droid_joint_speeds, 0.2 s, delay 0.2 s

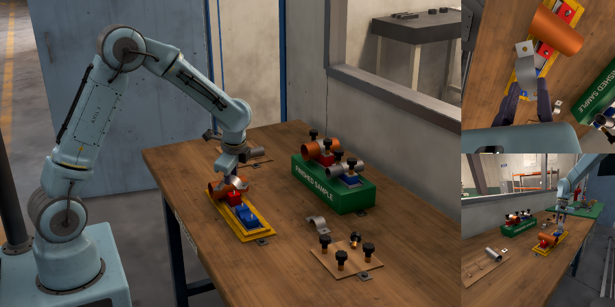R joints -12 25 -11 111 15 53 15, 526 80 143, 4 27 -96, 74 64 21, 29. Torso joints 529. Base. Camera 102 -1126 774, 30 86 -41, 93 -35 -6

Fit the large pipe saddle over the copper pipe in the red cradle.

[-0.23, 0.23, -0.13, -0.21, 0.44, 0.16, 1.02, 1.00, 0.000, 0.000, 0.000, 0.00]
